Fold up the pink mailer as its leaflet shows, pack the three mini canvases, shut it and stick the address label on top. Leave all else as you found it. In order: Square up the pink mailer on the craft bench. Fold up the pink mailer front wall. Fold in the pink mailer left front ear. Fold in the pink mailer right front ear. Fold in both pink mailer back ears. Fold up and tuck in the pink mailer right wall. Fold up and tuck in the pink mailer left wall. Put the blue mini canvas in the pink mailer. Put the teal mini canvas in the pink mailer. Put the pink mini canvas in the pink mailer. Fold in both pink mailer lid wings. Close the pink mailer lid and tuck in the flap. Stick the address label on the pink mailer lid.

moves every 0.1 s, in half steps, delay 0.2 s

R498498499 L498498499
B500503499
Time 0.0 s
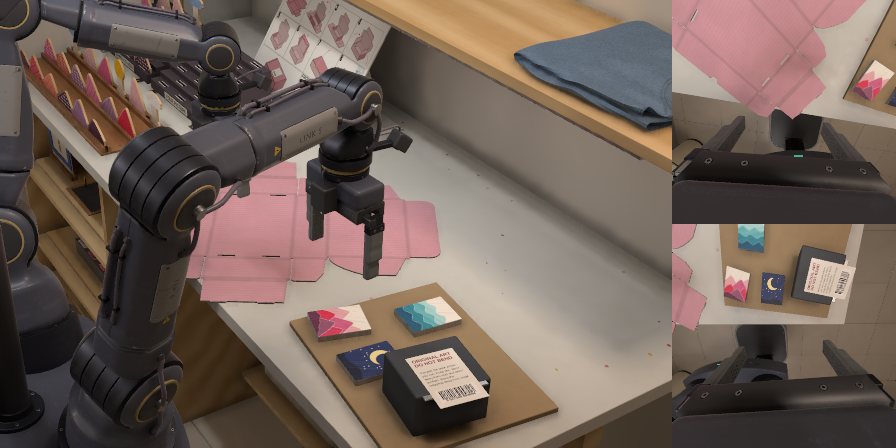C531 R506696551500600500561500421110e457634490 L458713634500600500561500421110e383635621

B501511498
L497500501 B502523496
B502535494
B503546491
B504555490
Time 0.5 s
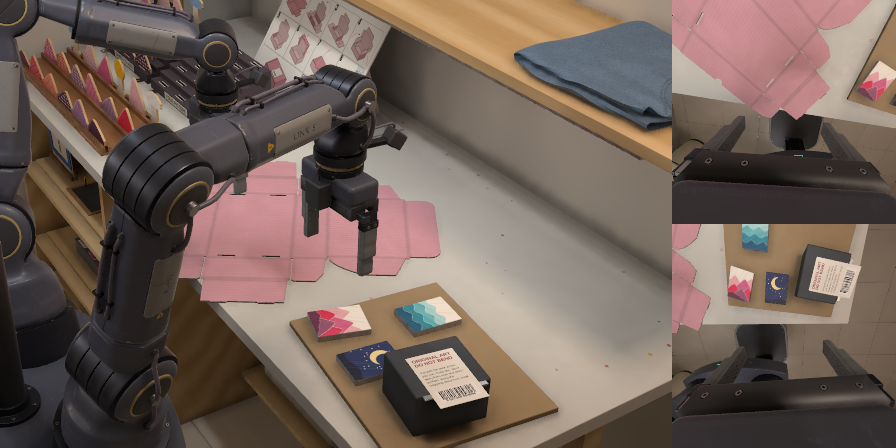C531 R502696557500600500560500420110e452634497 L455713640500600500560500420110e379635628

B505560489
B505565488
B505568487
B505569487
B504566488
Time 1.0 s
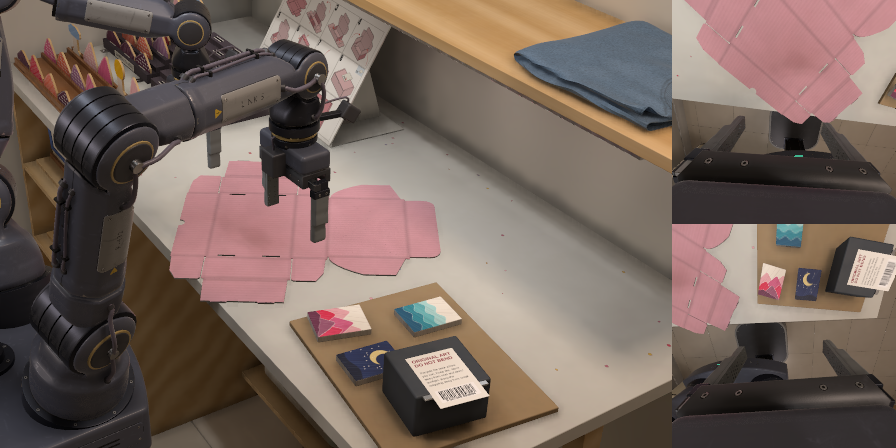C531 R487696577500600500557500418110e437634516 L443713662500600500557500418110e369635649

B504563488
B504555490
B504548491
B503538493
B502527495
